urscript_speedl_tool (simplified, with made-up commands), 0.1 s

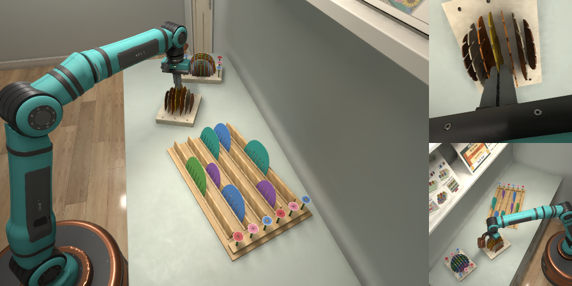R -145 657 996, 0 100 0, -99 0 15, 1. Base. Camera 792, 1 71 70, 100 -2 0

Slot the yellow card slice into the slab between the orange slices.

speedl(in_tool([-0.001, -0.001, 0.022, 0.00, 0.00, 0.00]), a=5)
rq_move(254)
set_base([0.000, 0.000, 0.00])
